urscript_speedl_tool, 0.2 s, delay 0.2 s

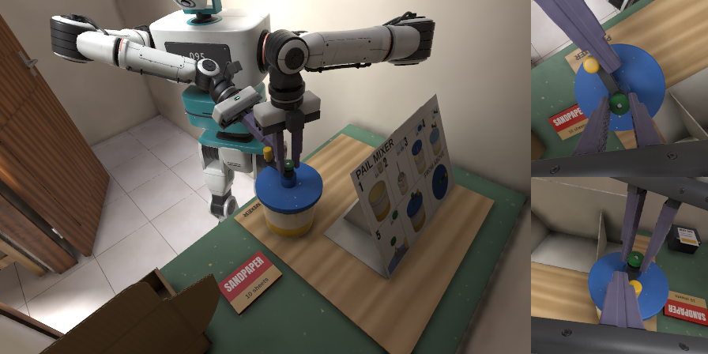R -6 421 536, 64 53 -55, -65 0 -76, 0. L 24 429 476, 0 100 0, 92 0 39, 29. Camera 657, -5 70 71, 100 7 0

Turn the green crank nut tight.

speedl(in_tool([0.000, 0.000, 0.000, 0.00, 0.00, 0.00]), a=5) # right
rq_move(254) # right
speedl(in_tool([0.000, 0.000, 0.000, 0.00, 0.00, 2.07]), a=5) # left
rq_move(255) # left
